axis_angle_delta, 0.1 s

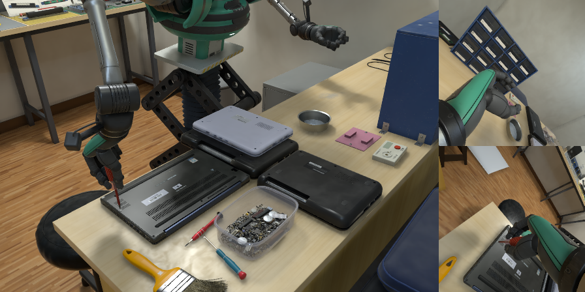R 205 -650 97, 18 13 -97, -98 1 -18, 10, tips 16 32 124, 24 58 125, 6 56 125, -10 43 56, -22 42 51. L 363 211 207, 37 -93 -2, -93 -36 -3, 42, tips 15 -18 124, 23 -75 126, 6 -75 125, -10 -40 66, -21 -39 60. Base. Camera 765 -1092 584, -47 72 -51, 84 54 -2

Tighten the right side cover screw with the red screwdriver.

right position: 0.0 -0.1 -0.1; rotation: -0.01 -0.01 1.00 27.5; gripper: 0.1; thumb: 0.2 1.6 -0.5; index: -0.2 -1.0 -0.4; middle: 0.0 -0.2 -0.1; ring: 0.0 0.0 0.0; little: 0.0 0.0 0.0
left position: 0.0 0.0 0.0; gripper: 4.2; thumb: 0.0 0.0 0.0; index: 0.0 0.0 0.0; middle: 0.0 0.0 0.0; ring: 0.0 0.0 0.0; little: 0.0 0.0 0.0
base: 0.0 0.0 0.0
